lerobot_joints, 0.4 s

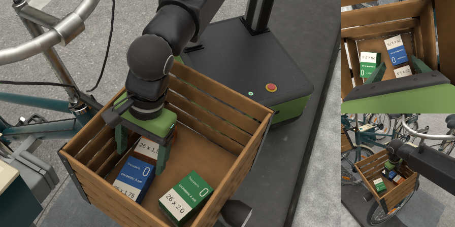R joints 47 301 -1 -80 4, 637 -639 801, 11 -15 -98, -77 -63 1, 84. Torso joints 553. Camera 1010 -717 1469, -55 21 -81, 34 94 1
{"j1.pos": 47.0, "j2.pos": 301.4, "j3.pos": -1.4, "j4.pos": -79.6, "j5.pos": 3.7, "grip.pos": 76, "t1.pos": 552.8}

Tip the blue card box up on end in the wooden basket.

{"j1.pos": 47.1, "j2.pos": 302.2, "j3.pos": -1.4, "j4.pos": -79.8, "j5.pos": 3.7, "grip.pos": 76, "t1.pos": 512.5}
